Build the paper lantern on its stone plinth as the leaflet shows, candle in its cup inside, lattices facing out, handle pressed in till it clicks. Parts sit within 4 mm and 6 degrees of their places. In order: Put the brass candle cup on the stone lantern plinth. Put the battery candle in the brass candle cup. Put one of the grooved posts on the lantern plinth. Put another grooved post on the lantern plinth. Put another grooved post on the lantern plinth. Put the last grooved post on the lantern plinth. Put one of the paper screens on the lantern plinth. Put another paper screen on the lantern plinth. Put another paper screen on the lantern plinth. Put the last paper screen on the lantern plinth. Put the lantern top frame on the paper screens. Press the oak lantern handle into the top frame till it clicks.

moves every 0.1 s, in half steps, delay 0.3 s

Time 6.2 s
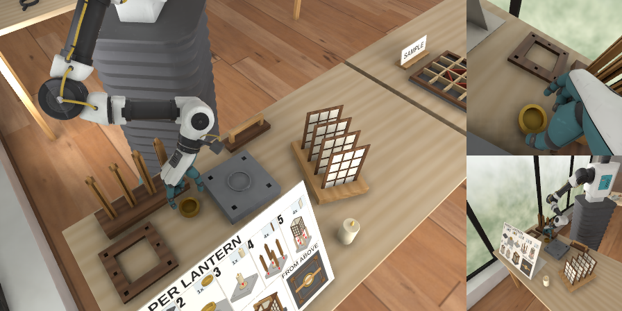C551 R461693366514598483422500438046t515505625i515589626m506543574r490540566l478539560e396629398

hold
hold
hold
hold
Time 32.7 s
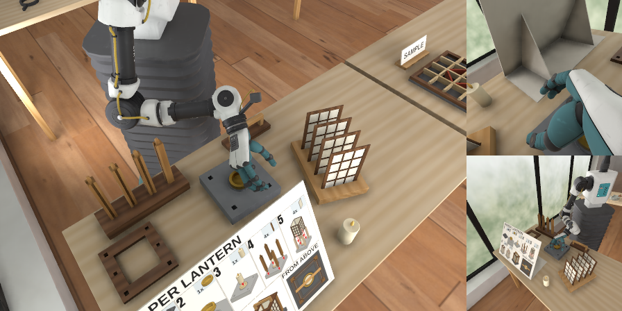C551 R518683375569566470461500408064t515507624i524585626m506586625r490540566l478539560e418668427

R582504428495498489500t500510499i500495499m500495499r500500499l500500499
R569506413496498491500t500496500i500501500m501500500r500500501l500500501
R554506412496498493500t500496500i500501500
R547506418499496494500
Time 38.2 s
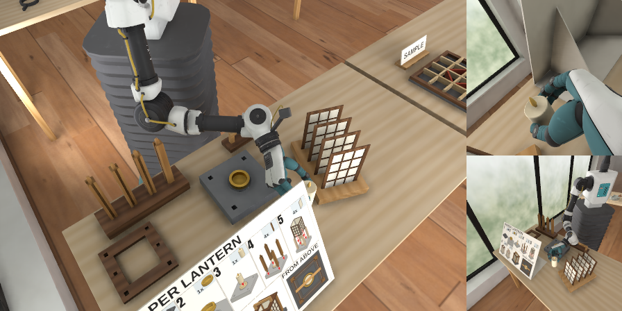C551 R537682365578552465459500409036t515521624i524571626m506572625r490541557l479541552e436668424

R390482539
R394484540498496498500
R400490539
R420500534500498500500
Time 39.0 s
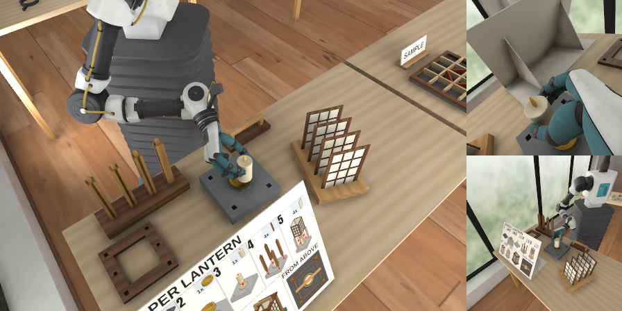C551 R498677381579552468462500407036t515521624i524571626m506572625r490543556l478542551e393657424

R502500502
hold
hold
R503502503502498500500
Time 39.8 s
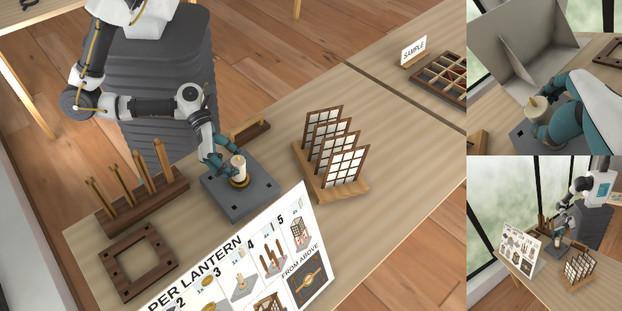C551 R495679382579553470464501407036t515521624i524571626m506572625r490543556l478542551e388655424

R503510503
R503510503
R502510502
R502510502
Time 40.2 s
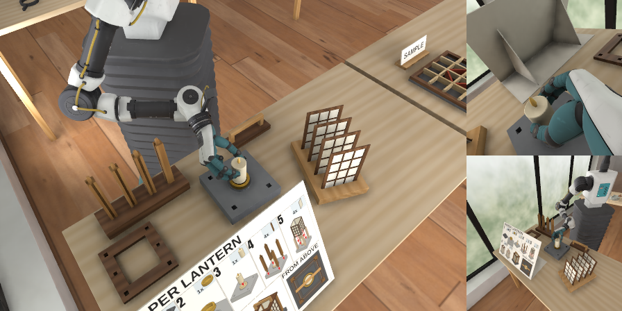C551 R495681382579554471465502406036t515521624i524571626m506572625r490543556l478542551e388654424

R502508502
R502506502
hold
hold
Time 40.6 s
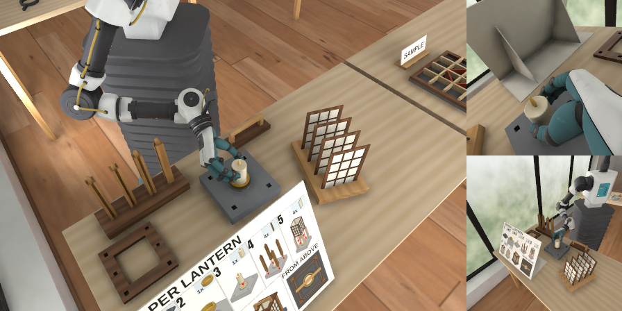C551 R496684382579554471465502406036t515521624i524571626m506572625r490543556l478542551e388655425

Rt501509498i499495499m500496499
Rt500502500i500499500m500499500
Rt500498500i500502500m500502500
Rt500497500i500504500m500504500
Rt500494500i500508500m500507500r500500501l500500501
Rt500494500r500500503l500498504
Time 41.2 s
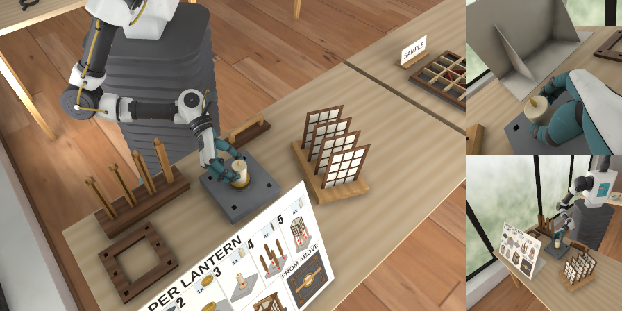C551 R496684382579554471465502406036t515520624i524571625m507572625r490543556l478542551e388655426

Rt500497500r500499504l501497504
Rr500498507l500499504
R497494505l500500502
R480482511i499500500r500500504l500500502
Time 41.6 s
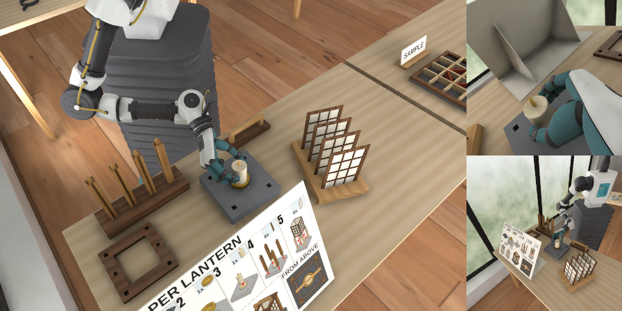C551 R496685382579554471465502406048t515515624i524578626m507578625r490542557l478541552e388655426

R463472517r500500502
R453464519r500500502l501500502
R459460517
R485454514l500500502
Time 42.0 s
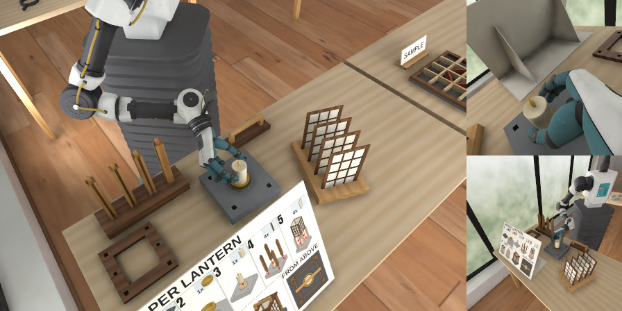C551 R494683382579554471465502406050t515514624i524579626m507579625r490541564l478540556e387654426

R516446509
R550434503500502502500
R572424500l501500501
R582420500
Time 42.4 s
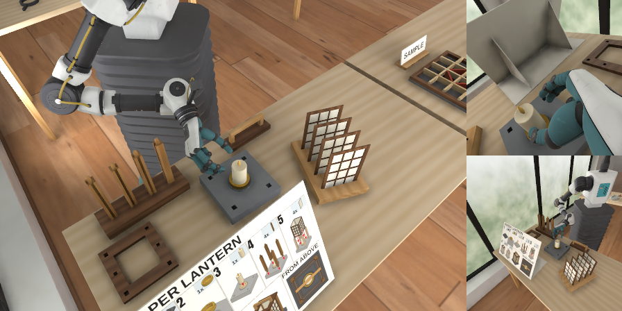C551 R486676386579554471465502406050t515514624i523579626m507579625r490541566l479540558e379647423

R582422502498498502500
R583422504498494502500
R582424508498490502500
R576426512501486504500
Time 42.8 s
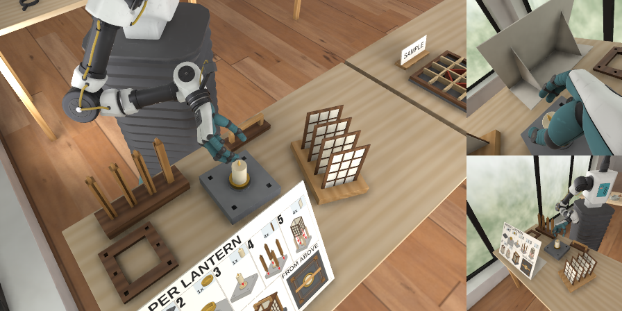C551 R498663385578555471464502407050t515514624i523579626m507579625r490541566l479539559e393658424

R564434512501486504500
R550446511500488502500
R533462509500492502500
R516480507
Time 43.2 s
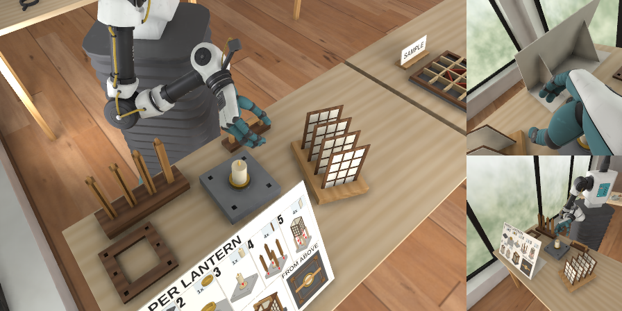C551 R513649386579556476470501405050t515514624i523579626m507579625r490541566l479539559e418667426

hold
hold
R500496502
B499501496
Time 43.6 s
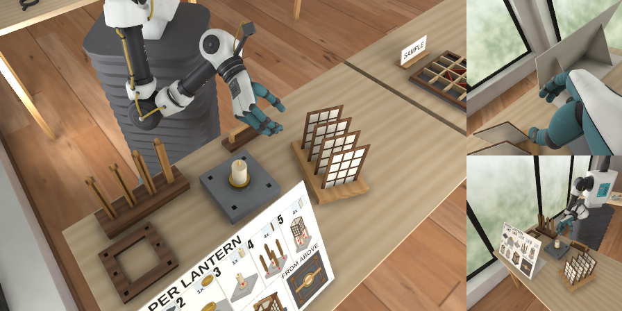C551 R521641388579558481476501403050t515514624i523579626m507579625r490541566l479539559e431669427

B496503487
B492507474
B489510461
B485514449
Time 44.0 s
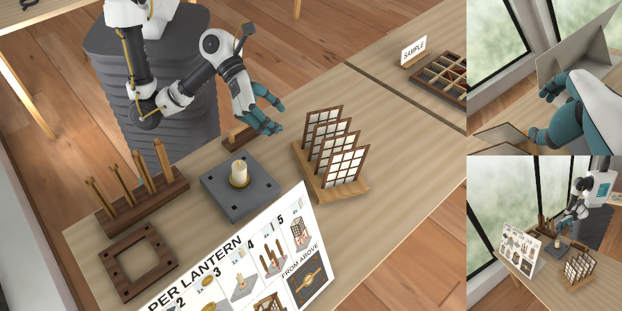C551 R520641387579558480475501403050t515514624i523579626m507579625r490541566l479539559e431669427

B483516439
B480519431
B479520425
B478521421
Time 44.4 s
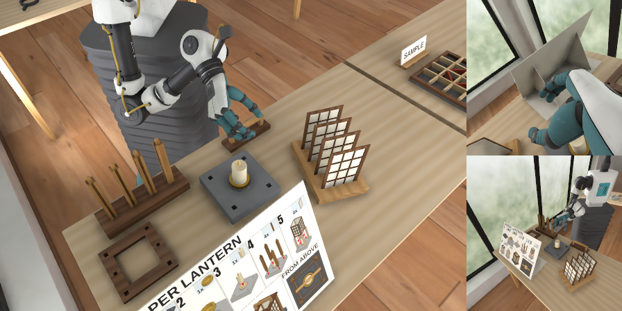C551 R502641383576558471464501407050t515514624i523579626m507579625r490541566l479539559e421669432

B477522418
B477522419
R503498503498500500500 B478522421
B479521424
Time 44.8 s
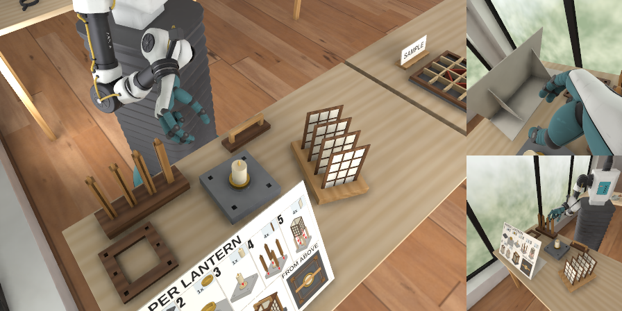C551 R468641380568558455444501417050t515514624i523579626m507579625r490541566l479539559e400669445

B481518432
B483516439
B486513450
B489510461
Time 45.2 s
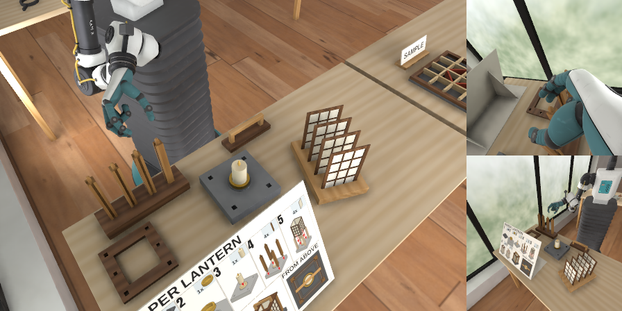C551 R435641386557557441428501431050t515514624i523579626m507579625r490541566l479539559e382669464

R504498499 B492507473
B496503487
hold
hold
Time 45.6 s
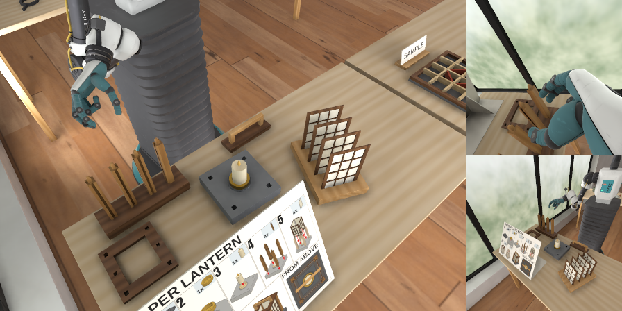C551 R415641392548557434419501441050t515514624i523579626m507579625r490541566l479539559e372669479

hold
hold
hold
R521512491505498505500t500505500i500495500m500495500
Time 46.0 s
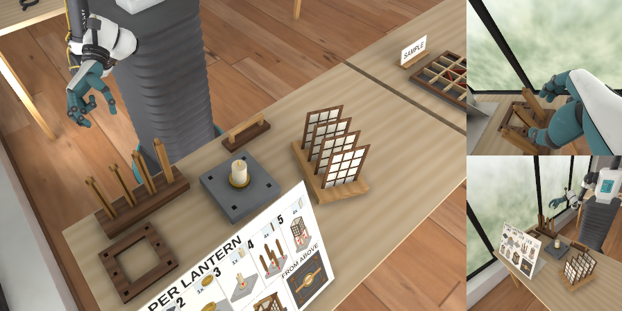C551 R413641393547557433418501442050t515514624i523579626m507579625r490541566l479539559e371669481

R541528474510496508500
R565546459517492513500t500505500i500495500m500495500
R574550455518492514500t500504500i500494500m500495500
R563546461515494513500t500504500m500496500
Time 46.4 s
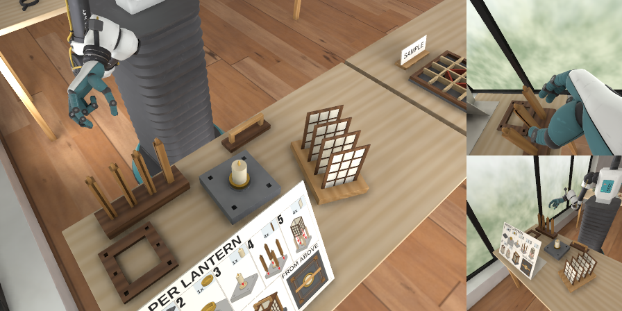C551 R415643392547560435419500442046t515516624i523577626m507577625r490541566l479539559e373669481

R543534474508496508500t500504500
R522518487i500498500
Rt501513497i500493498m500493498r500500498l500500499
R500498502500500500500t500504499i500497499m500498499r500499500l500499500
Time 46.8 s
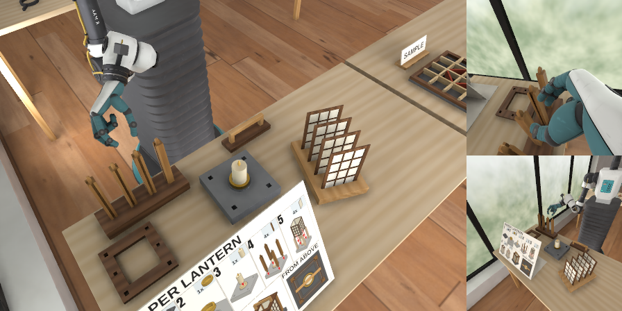C551 R427653384544570444421500438035t515521624i523571626m507571625r490541566l479539559e390670478

Rt499499500i500501500m500501500r500500501
Rl500500501
R507506494m500502501
R516522482
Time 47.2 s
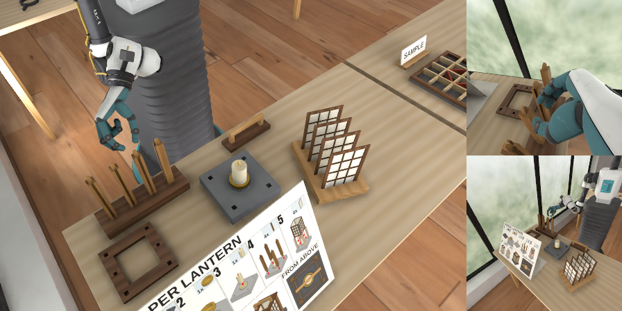C551 R429654382544571444422500438022t516529623i523566624m507567624r490540565l479539559e392670478

R523536472
R524536472
R520526479500502500500
R510510490
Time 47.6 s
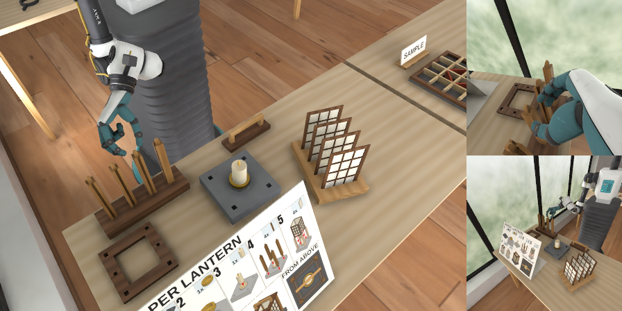C551 R430657380544571445422500438031t515524624i523569625m507570625r490540566l479539560e393669478

R502500500500500500500
hold
hold
Rt500504500i500496500m500495500
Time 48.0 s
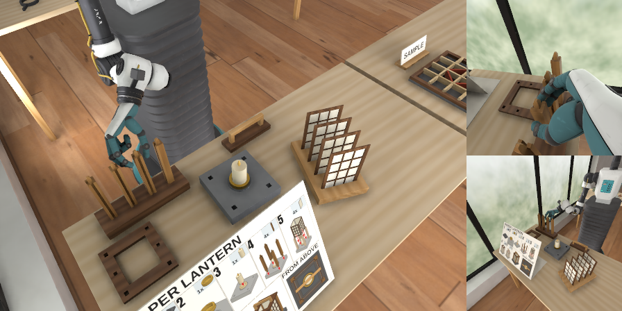C551 R434662376543571444421500439031t515524624i523569625m507570625r490540566l479539560e395669477

hold
Ri500495500m500495500
Rt500503500i500495500m500495500
Rt500503500i500495500m500495500
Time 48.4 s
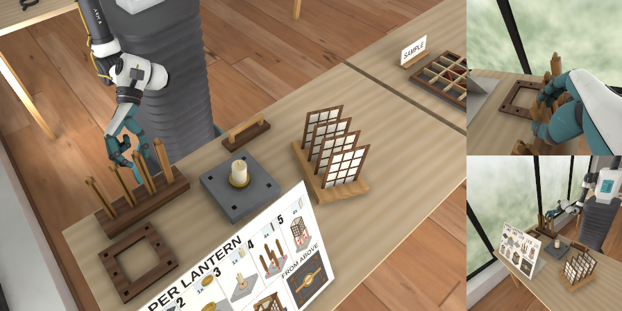C551 R433662376544571445421500438027t515525624i523568625m507568625r490540566l479539560e394669477

Rt500503500i500495500m500495500
Rt500499500i500495500m500495500
Rt500503499i500499499m500499499
Rt501510497i499497498m499497498r500500498l500500498
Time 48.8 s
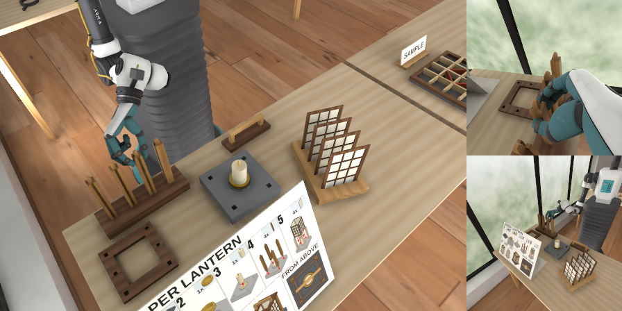C551 R433662376544571445421500438018t515529624i523562625m507562625r490540566l479539560e394669477

Rt502518495i499495498m499495497r500500497
R502494502t502518495i499493498m499493497l501500497
R502472502t502516496r500500497
R502450502i499492498m500492497r500500497l501501497
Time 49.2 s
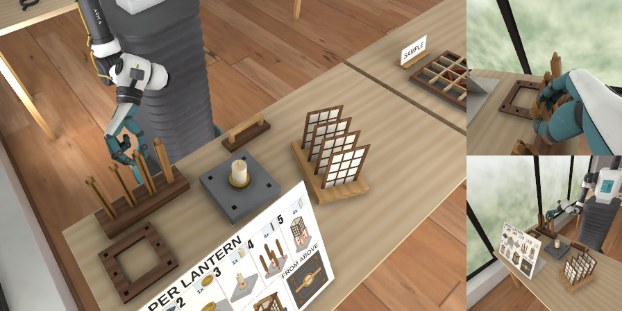C551 R433662376544571445421500438017t515529624i523561625m506561625r490540565l479539559e394669477

R506438499500494500500
R511446493500486500500t501515495i499492497r500500497l500500498
R518458488500476500500r500500497l500500498
R525472484500468500500
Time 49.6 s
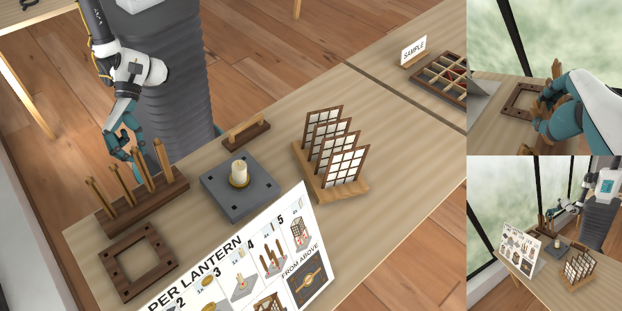C551 R434657376544571445421500438015t515531624i524561625m506561625r490540562l479540556e396668475

R531478485500460500500r500501497l500501498
R536482486500458500500
R537486490500458500500
R539490493500458500500r499501499l500501499
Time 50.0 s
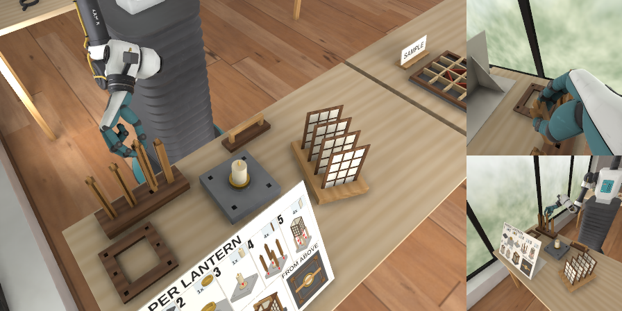C551 R438650373552571453433500426015t515530624i524560625m507561625r490540559l479540553e395666468

R541494501500456498500
R545498508498456498500
R547502516498458498500r500501499
R548504520500458498500
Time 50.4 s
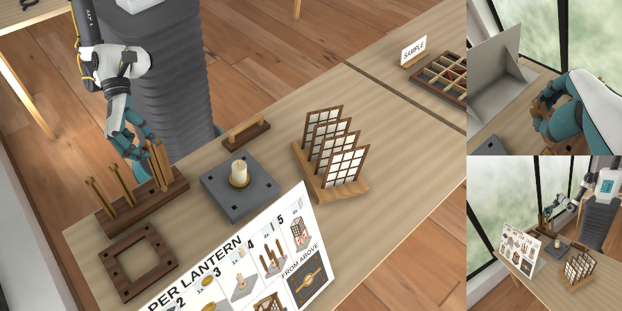C551 R446648372563571470457500410015t515530624i524560625m507561625r490542557l478541552e389664462

R547502518500458500500
R544502515500458500500
R544500513500456500500
R542498513500458500500
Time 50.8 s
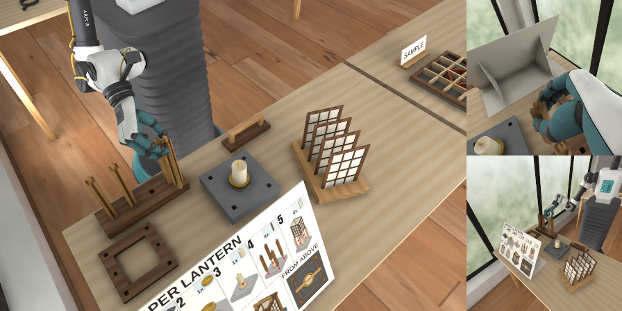C551 R455649375570570489484500401015t515530624i524560625m507561625r490542556l478542551e385662459

R538496516500458500500
R539494518500458500500
R539496520500458500500
R539496518500458500500
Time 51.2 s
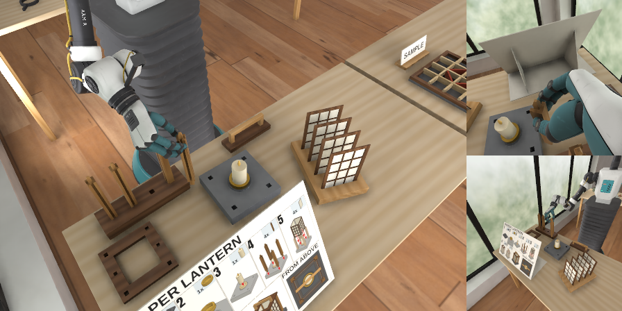C551 R463650378570571509513500401015t515530624i524560625m507561625r490542556l478542551e384659454

R537500518500460500500
R533504519500462500500
R526510517500472498500
R517512513500480498500
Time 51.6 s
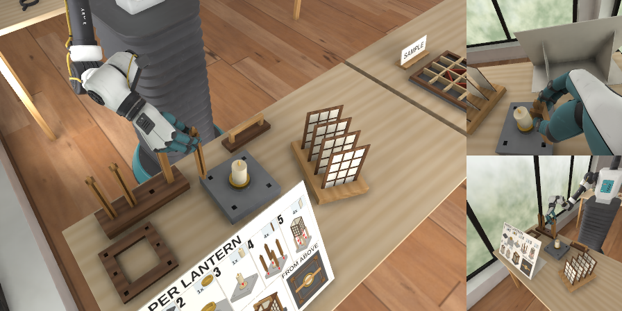C551 R471650381564571529541500409015t515530624i524560625m507561625r490542556l478542551e387656449

R508508508
R503502505500496500500
R501498504
Rt503516496l500500499
